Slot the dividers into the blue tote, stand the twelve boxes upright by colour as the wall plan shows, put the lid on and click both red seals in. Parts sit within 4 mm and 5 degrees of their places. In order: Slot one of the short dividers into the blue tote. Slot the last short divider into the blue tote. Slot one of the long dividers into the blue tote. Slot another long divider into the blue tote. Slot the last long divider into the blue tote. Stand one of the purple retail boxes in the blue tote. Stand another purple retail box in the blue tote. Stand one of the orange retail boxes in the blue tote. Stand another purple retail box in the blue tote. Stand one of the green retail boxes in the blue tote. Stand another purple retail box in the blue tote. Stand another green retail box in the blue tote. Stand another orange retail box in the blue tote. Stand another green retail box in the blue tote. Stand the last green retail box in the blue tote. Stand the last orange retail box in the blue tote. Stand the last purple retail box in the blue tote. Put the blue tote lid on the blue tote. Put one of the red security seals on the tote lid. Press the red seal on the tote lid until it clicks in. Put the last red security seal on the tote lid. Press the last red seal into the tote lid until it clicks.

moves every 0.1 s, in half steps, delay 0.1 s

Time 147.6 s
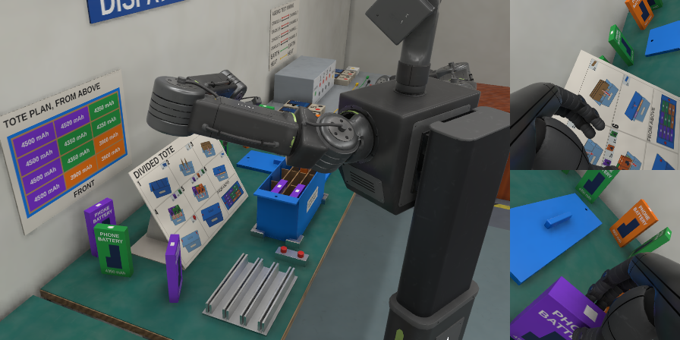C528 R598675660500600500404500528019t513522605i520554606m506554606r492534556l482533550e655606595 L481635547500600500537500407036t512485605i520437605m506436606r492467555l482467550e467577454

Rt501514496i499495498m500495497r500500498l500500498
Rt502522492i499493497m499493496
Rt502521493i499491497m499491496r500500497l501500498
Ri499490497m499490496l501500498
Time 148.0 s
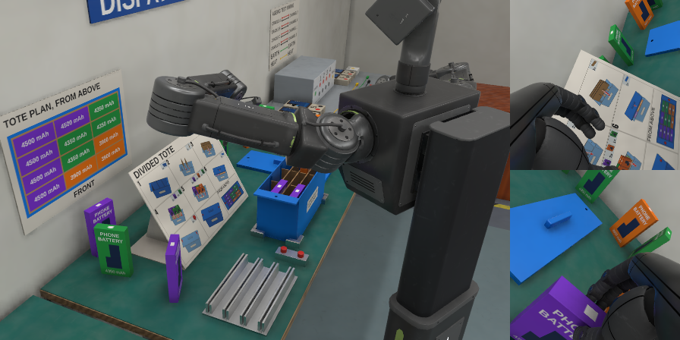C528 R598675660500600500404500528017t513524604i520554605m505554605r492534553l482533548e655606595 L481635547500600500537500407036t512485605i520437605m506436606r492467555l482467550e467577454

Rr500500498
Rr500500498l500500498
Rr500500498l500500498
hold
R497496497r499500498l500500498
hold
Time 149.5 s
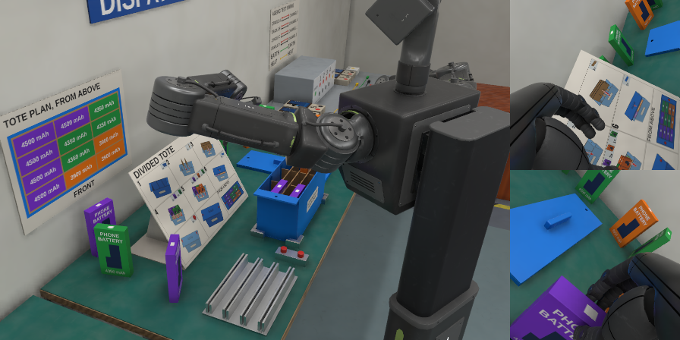C528 R597675660500600500404500528017t513524604i520553605m505553605r492534548l483532546e655605595 L481635547500600500537500407036t512485605i520437605m506436606r492467555l482467550e467577454

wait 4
R501484498
R500466498
R500444498e508472498
R499424494
R491414481
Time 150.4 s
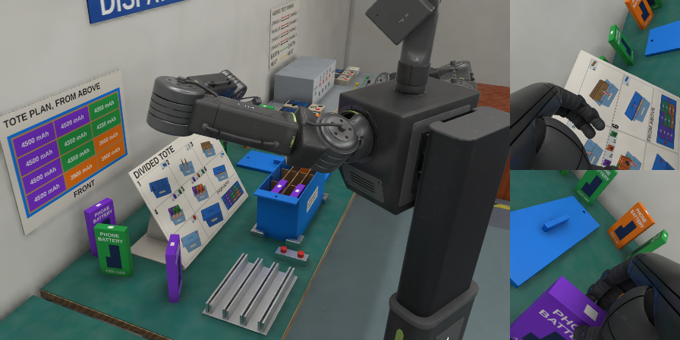C528 R597670660500600500404500528017t513524604i520553605m505553605r492534548l483532546e656602595 L481635547500600500537500407036t512485605i520437605m506436606r492467555l482467550e467577454

R481410463
R464416435500502498500
R450424409
R440428393
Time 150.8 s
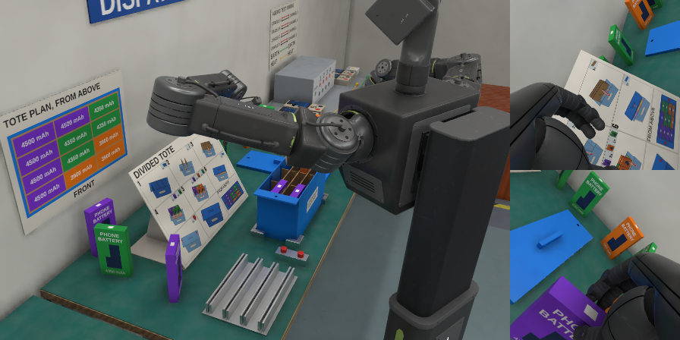C528 R594656654500600500404500528017t513524604i520553605m505553605r492534548l483532546e663596592 L481635547500600500537500407036t512485605i520437605m506436606r492467555l482467550e467577454

R434430386500502500500e528472481
R433432384498504500500e516472488
R433434384
R433434384498504500500
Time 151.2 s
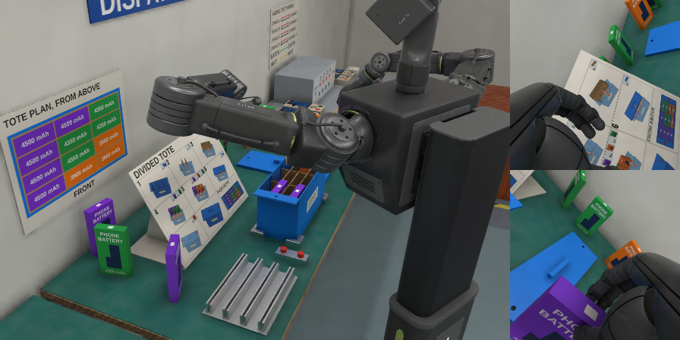C528 R583645636501600501405501530017t513524604i520553605m505553605r492534548l483532546e667592589 L481635547500600500537500407036t512485605i520437605m506436606r492467555l482467550e467577454

R433434384
R433434384499504502500
R433438384
R431446383498504500500e462456515
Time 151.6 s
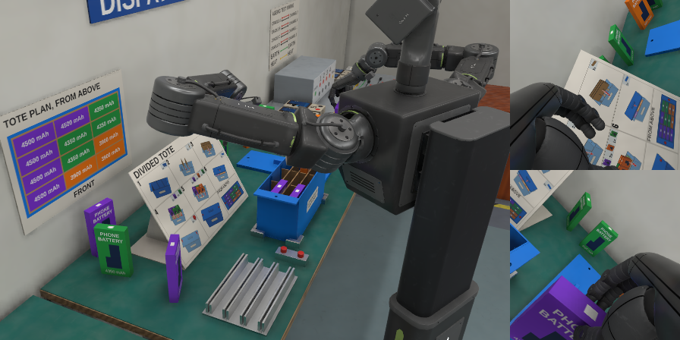C528 R572635618500600501405500532017t513524604i520553605m505553605r492534548l483532546e665588589 L481635547500600500537500407036t512485605i520437605m506436606r492467555l482467550e467577454

R430456379
R429470375500504500500
R429482373500504500500
R429496373
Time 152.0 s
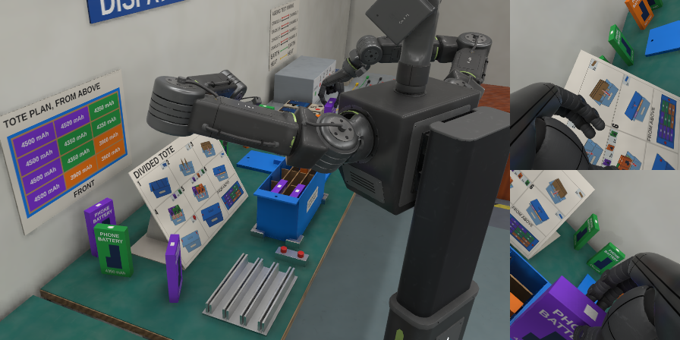C528 R561628599501600501406500535017t513524604i520553605m505553605r492534548l483532546e656581593 L481635547500600500537500407036t512485605i520437605m506436606r492467555l482467550e467577454

R429506373498504500500e397456524
R429512373e381456520
R429514373499504502500e369456513
R429516373e357460503
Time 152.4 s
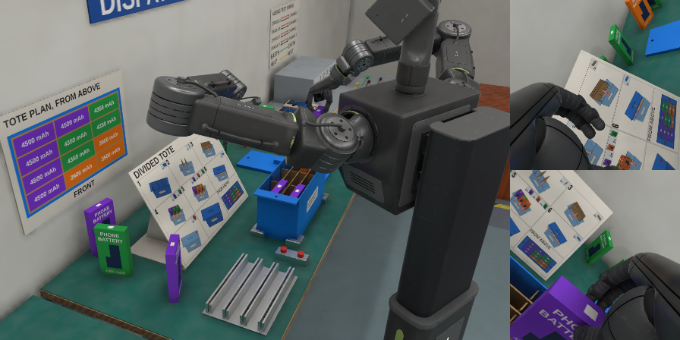C528 R549629578501600501407501537017t513524604i520553605m505553605r492534548l483532546e638573596 L481635547500600500537500407036t512485605i520437605m506436606r492467555l482467550e467577454

R429516375499504502500
R432516376
R435514384498504500500
R445512400
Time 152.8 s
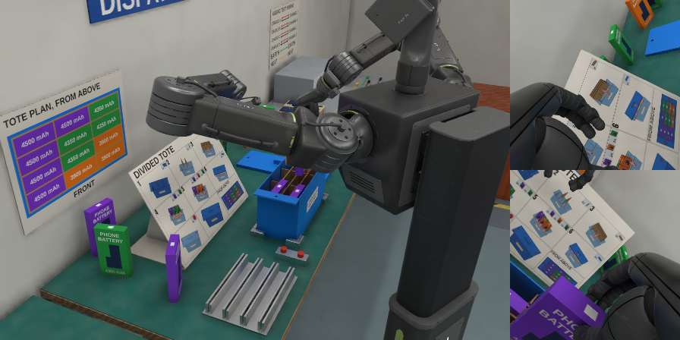C528 R537632558501600501408500538017t513524604i520553605m505553605r492534548l483532546e613568594 L481635547500600500537500407036t512485605i520437605m506436606r492467555l482467550e467577454

R458508419e399490466
R475504448
hold
hold
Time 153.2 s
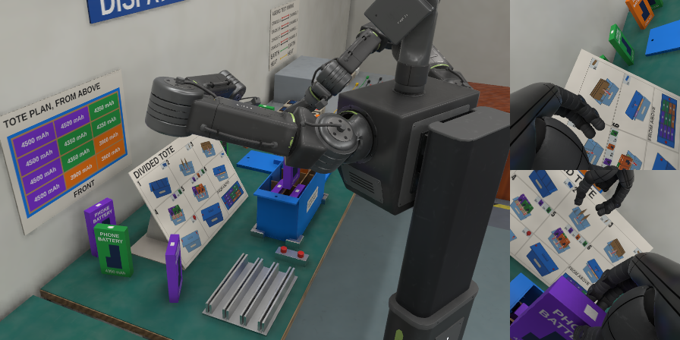C528 R529633545501600500408501539017t513524604i520553605m505553605r492534548l483532546e600567590 L481635547500600500537500407036t512485605i520437605m506436606r492467555l482467550e467577454

L504498501
hold
hold
hold
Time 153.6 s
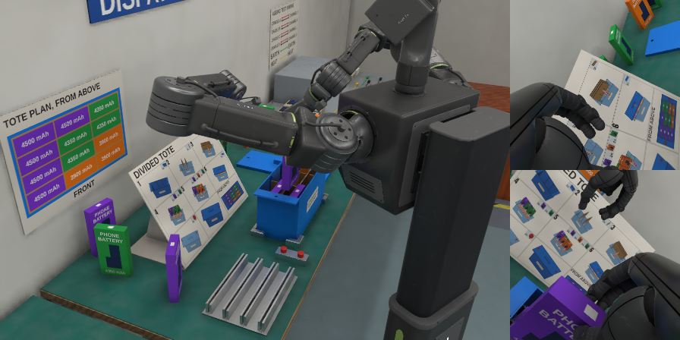C528 R529633545500600500408500539017t513524604i520553605m505553605r492534548l483532546e600567590 L481635547500600500537500407036t512485605i520437605m506436606r492467555l482467550e467577454

R502500500
R504500501
R505500503
hold
hold
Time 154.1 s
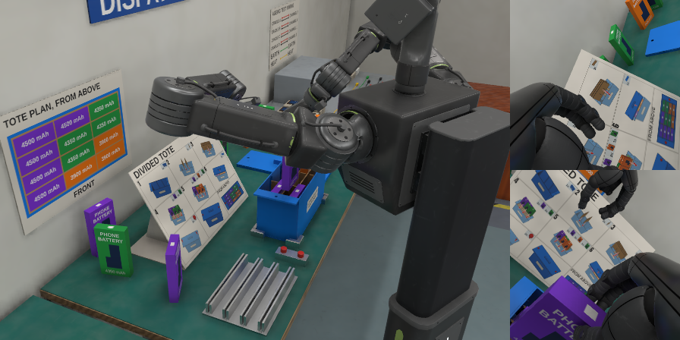C528 R529633545500600500408500539017t513524604i520553605m505553605r492534548l483532546e600567590 L481635547500600500537500407036t512485605i520437605m506436606r492467555l482467550e467577454

hold
hold
R501512498
R501526498500500502500
R501538498
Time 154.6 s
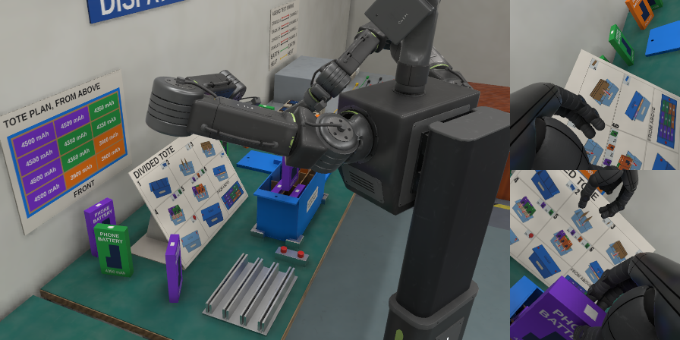C528 R529635545500600500408500539017t513524604i520553605m505553605r492534548l483532546e599568590 L481635547500600500537500407036t512485605i520437605m506436606r492467555l482467550e467577454

R502538500500498502500
R504536499
R504532499
R504522499
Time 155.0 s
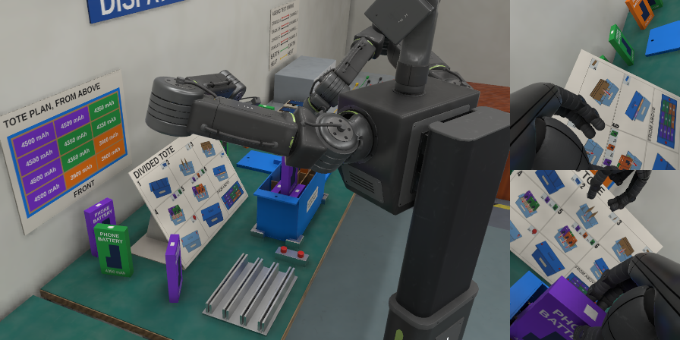C528 R529641545500600500408500538016t513524604i520553605m505553605r492534548l483532546e597572591 L481635547500600500537500407036t512485605i520437605m506436606r492467555l482467550e467577454

hold
hold
R504510499
hold
hold
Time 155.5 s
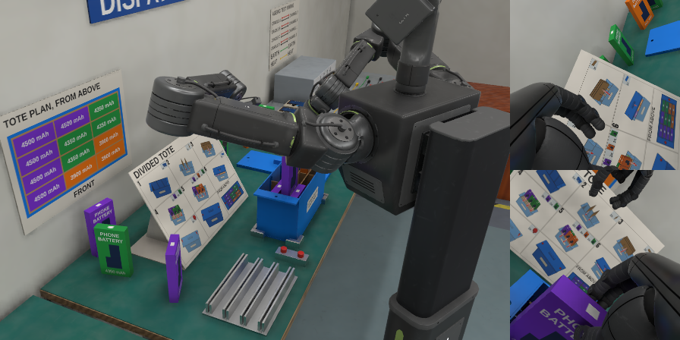C528 R529642545499600500408499538016t513525604i520553605m505553605r492534548l483532546e597573592 L481635547500600500537500407036t512485605i520437605m506436606r492467555l482467550e467577454

R504488499
R504468499e508478492
R504454499e517466492
R504446499
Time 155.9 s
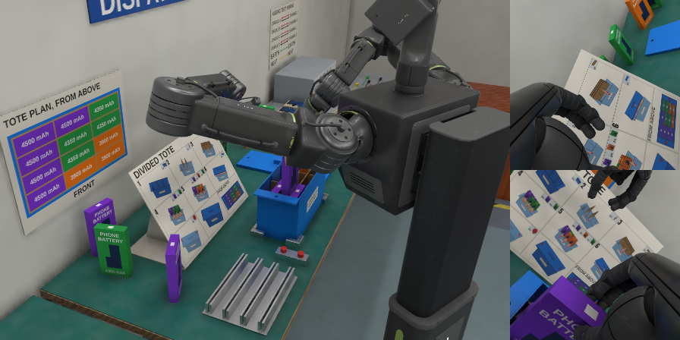C528 R529638546500600500408500539016t513524604i520553605m505553605r492534548l483532546e598570591 L481635547500600500537500407036t512485605i520437605m506436606r492467555l482467550e467577454

R503460497
R504478499
hold
hold
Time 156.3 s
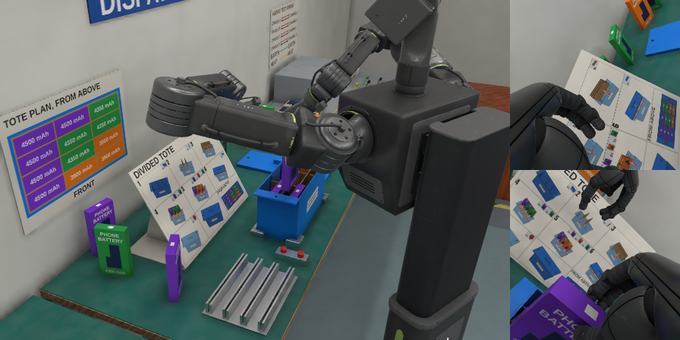C528 R529634545500600500408500538016t513524604i520553605m505553605r492534548l483532546e600567590 L481635547500600500537500407036t512485605i520437605m506436606r492467555l482467550e467577454

hold
hold
R504512499502500501500
R504526499
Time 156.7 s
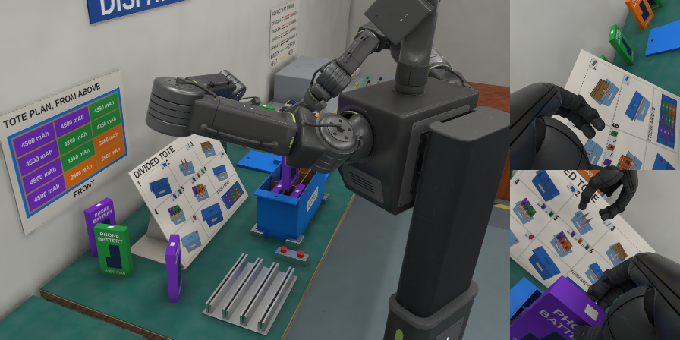C528 R529634545500600500408499539016t513524604i520553605m505553605r492534548l483532546e600567590 L481635547500600500537500407036t512485605i520437605m506436606r492467555l482467550e467577454

R504536499501500504500
R504538499
R504536499
R504532499
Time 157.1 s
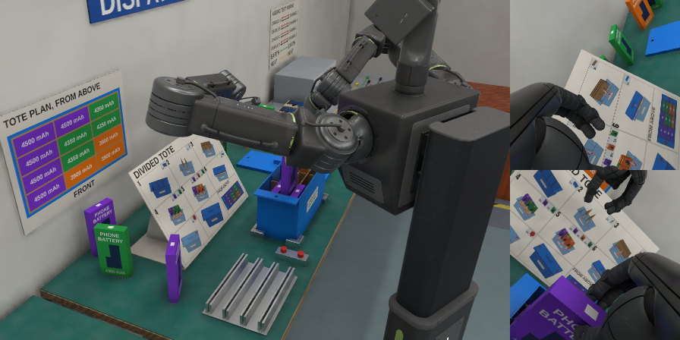C528 R529640545498600501408498538016t513524604i520553605m505553605r492534548l483532546e598571591 L481635547500600500537500407036t512485605i520437605m506436606r492467555l482467550e467577454

R504522499
hold
hold
hold
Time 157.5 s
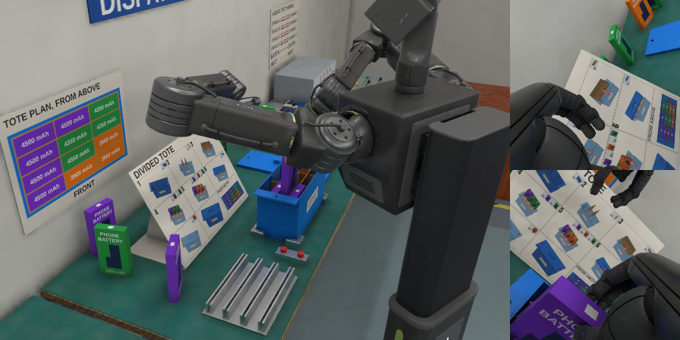C528 R529643545498600501408498538016t513524604i520553605m505553605r492534548l483532546e597573592 L481635547500600500537500407036t512485605i520437605m506436606r492467555l482467550e467577454

hold
R502520500
R502544501e484526500
R502572501
R503590503
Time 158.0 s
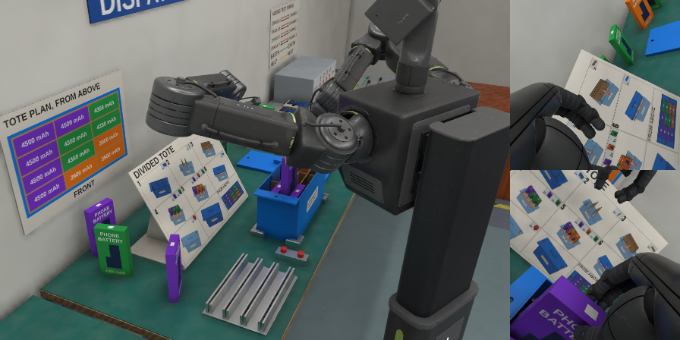C528 R529649546498600501408498538016t513524604i520553605m505553605r492534548l483532546e595577592 L481635547500600500537500407036t512485605i520437605m506436606r492467555l482467550e467577454

R504598501500502500500
R504596501e477572506
R504582501e480560501
R504564501e485544499
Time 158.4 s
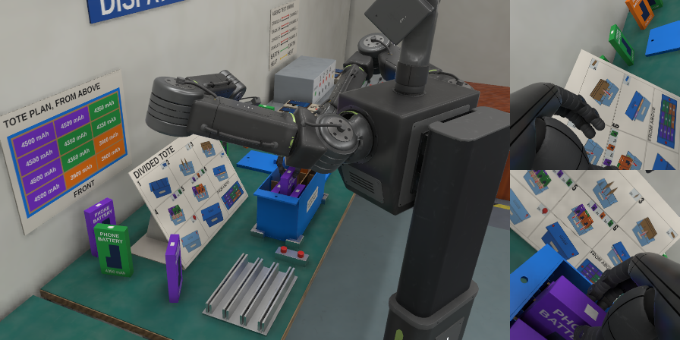C528 R529664546498600501408498539016t513524604i520553605m505553605r492534548l483532546e591588593 L481635547500600500537500407036t512485605i520437605m506436606r492467555l482467550e467577454

R504538501e491526498
R504518499e496512499
Re500506500
hold
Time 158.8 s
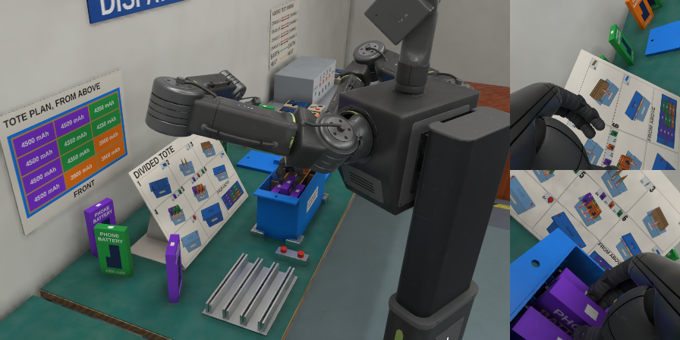C528 R529669546498600501408498539016t513524604i520553605m505553605r492534548l483532546e590592593 L481635547500600500537500407036t512485605i520437605m506436606r492467555l482467550e467577454

hold
hold
Rt501510497i499495498m500495498l499500500 L487496487500502500500t500505500i500494500m499495500e498516484
R502500500t499500500i500499500m500499500l500500501 L469492472500506500500e498534464
Rt500499500i500501500m500501500l501500500 L444490454500510500500t500505500
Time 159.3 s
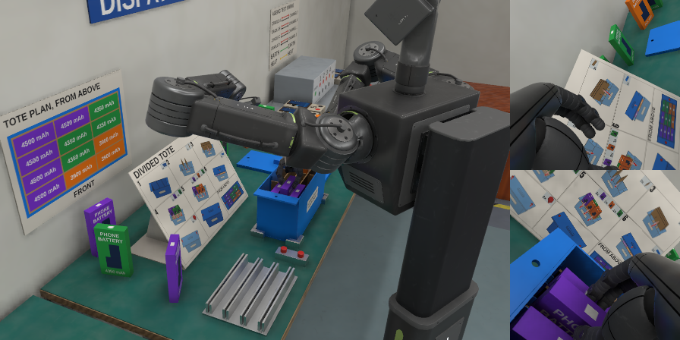C528 R529669546498600501408498539017t513524604i520554605m505554605r492534548l482532546e590592593 L480635546500600500536500407041t512487605i520434605m505434606r492467555l482467550e467579451

R501498498t500499500i500502500m500502500l501500500 L424488438500514500500
R501494498t500499500i500503500m500502500 L408488425500516500500
R504490499t500498500i500503500m500503500 L401486421500518500500
R504482501t500493500i500508500m500508500r500500503l500500501 L399490419499518502500
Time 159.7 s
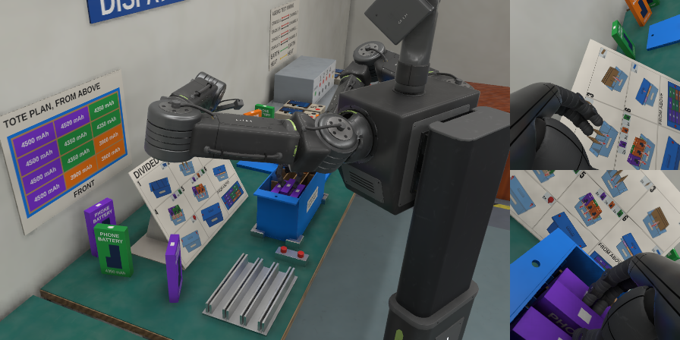C528 R529669546498600501408498539022t512522605i520556605m505556606r492534548l483532546e590592593 L467633536501600501529500404047t512490605i520431605m505431606r492467555l482467550e469588437

R504474501r500499503l500500503 L396492418499518502500
R504462499r500500506l500500502 L396496418499520502500
R504452501 L396498416498520500500
R506438507500498500500l500501501 L396498416500520500500
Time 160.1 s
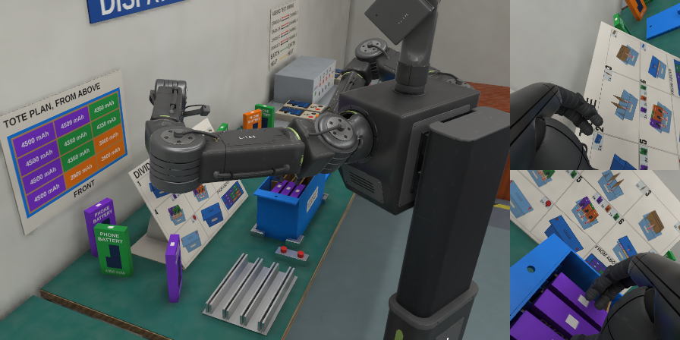C528 R529665546498600501408498539035t512515605i520564605m505563606r492533552l482532548e591588593 L450632523500600500518500402047t512491605i520431605m505431606r492467555l482467550e472594427

R513430520502496500500r500500502e541442507 L396500418500518500500
R527432545500492500500e573438513 L396506418500518502500
R542440572500488500500l500500501 L399512419499518502500
R555450594500486500500l500500501 L401522421499520502500
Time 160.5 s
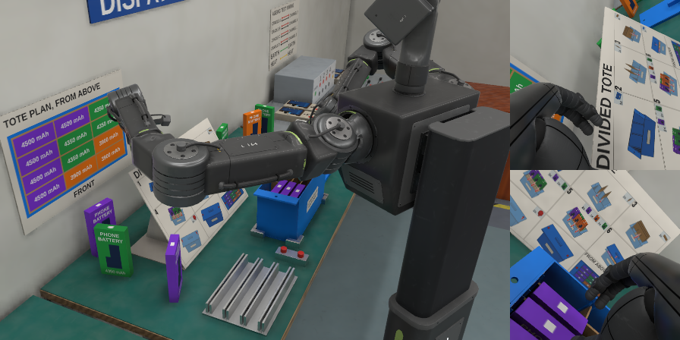C528 R531654550498600501407498537036t512515605i520564605m505564606r492534555l482532549e602579595 L432633509501600501508501400047t512491605i520431605m505431606r492467555l482467550e473596425

R560456607500484498500 L406536424499520502500
R563460608500482498500 L419560435499520502500
R561462611500482498500e641474495 L436588447499522502500
R561464609500482500500e633490489 L459608467499520502500
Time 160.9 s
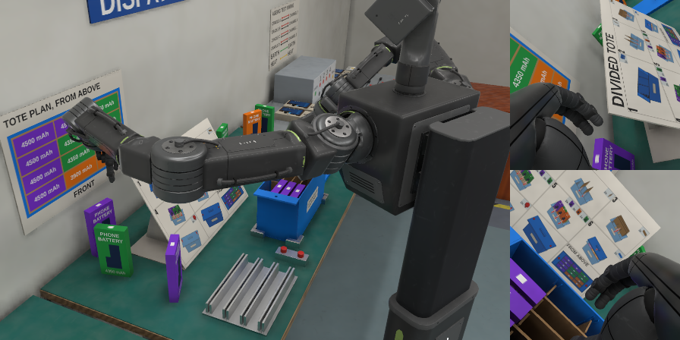C528 R541647567499600501404499528036t512515605i520564605m505564606r492534555l482532550e627574598 L417640498501600501496501400047t512491605i520431605m505431606r492467555l482467550e471596429

R561464611500484500500e626510486 L482616484499518502500
R561464611500482500500e618534486 L497606495499516502500
R563464610500482498500e601536484 L502584500499512502500
R563466608501482498500 L504552499
